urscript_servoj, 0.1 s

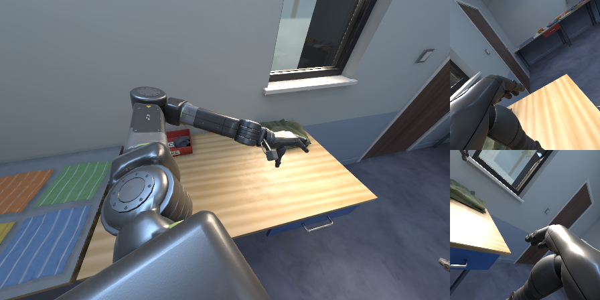R joints 69 73 -94 126 -11 -20 87, 450 -180 997, 47 32 -82, 67 47 57, 96, tips 15 -12 123, 21 104 125, 4 106 125, -13 107 122, -29 104 102. L joints 101 79 -114 127 30 -30 68, 465 254 1043, 38 -21 -90, -87 26 -42, 96, tips 15 12 123, 21 -106 124, 4 -106 125, -13 -107 121, -28 -102 104. Torso joints 348. Base. Head 56 43. Camera 42 69 1446, 41 61 -68, 82 -57 -1
servoj([1.2105, 1.2825, -1.6443, 2.1953, -0.1917, -0.3474, 1.5213]) # right
rq_move(0) # right
set_thumb([0.015, -0.012, 0.123]) # right
set_index([0.021, 0.104, 0.125]) # right
set_middle([0.004, 0.106, 0.125]) # right
set_ring([-0.013, 0.107, 0.122]) # right
set_little([-0.029, 0.104, 0.102]) # right
servoj([1.7693, 1.3820, -1.9826, 2.2147, 0.5299, -0.5201, 1.1854]) # left
rq_move(0) # left
set_thumb([0.015, 0.012, 0.123]) # left
set_index([0.021, -0.106, 0.124]) # left
set_middle([0.004, -0.106, 0.125]) # left
set_ring([-0.013, -0.107, 0.121]) # left
set_little([-0.028, -0.102, 0.104]) # left
set_torso([0.348])
set_base([0.000, 0.000, 0.0000])
set_head([0.9699, 0.7436])

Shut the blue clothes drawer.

halt
